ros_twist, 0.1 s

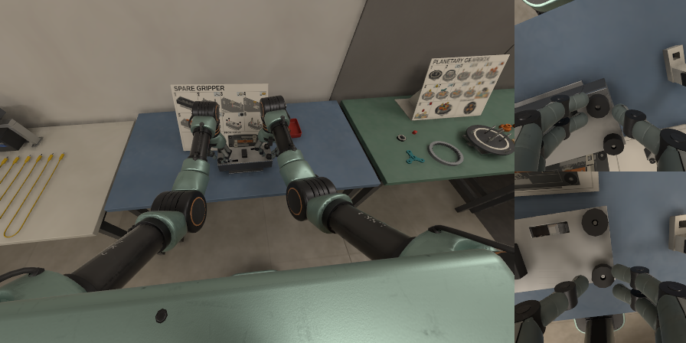R 613 -104 907, 0 0 -100, -8 -100 0, 24, tips 0 -21 145, 12 20 147, -12 20 146. L 612 106 906, 0 0 -100, 37 93 0, 24, tips 0 21 145, 12 -20 146, -12 -20 146. Base. Camera 125 -7 1530, 54 -5 -84, -10 -100 0

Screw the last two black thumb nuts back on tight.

right_twist: {linear: {x: -0.004, y: -0.004, z: 0.000}, angular: {x: 0.00, y: 0.02, z: 2.17}}
right_gripper: {position: 0.026}
right_thumb: {thumb_x: 0.000, thumb_y: 0.000, thumb_z: 0.000}
right_index: {index_x: 0.000, index_y: 0.009, index_z: 0.000}
right_middle: {middle_x: 0.000, middle_y: 0.000, middle_z: 0.000}
left_twist: {linear: {x: -0.006, y: -0.002, z: 0.000}, angular: {x: 0.01, y: 0.01, z: 2.15}}
left_gripper: {position: 0.027}
left_thumb: {thumb_x: 0.000, thumb_y: 0.000, thumb_z: 0.000}
left_index: {index_x: 0.000, index_y: 0.000, index_z: 0.000}
left_middle: {middle_x: 0.000, middle_y: 0.000, middle_z: 0.000}
cmd_vel: {linear: {x: 0.000, y: 0.000}, angular: {z: 0.00}}
